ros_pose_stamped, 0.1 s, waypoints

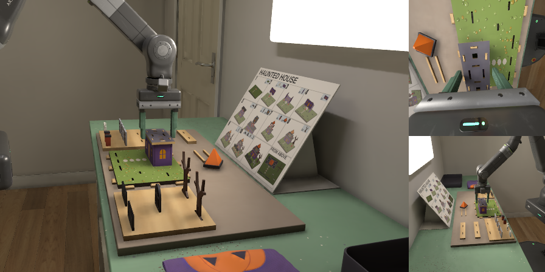R 532 -136 98, 0 0 -100, -99 17 0, 71. Base. Camera 165 -1072 366, 46 85 -26, 88 -47 4
pose: {position: {x: 0.5320, y: -0.1362, z: 0.0981}, orientation: {x: 0.644, y: -0.765, z: -0.001, w: 0.002}}
gripper: {position: 0.0710}
base: {forward: 0.0000, left: 0.0000, turn_left: 0.000}

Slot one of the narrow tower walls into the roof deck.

pose: {position: {x: 0.5331, y: -0.1362, z: 0.1116}, orientation: {x: 0.646, y: -0.763, z: 0.000, w: 0.001}}
base: {forward: 0.0000, left: 0.0003, turn_left: 0.000}
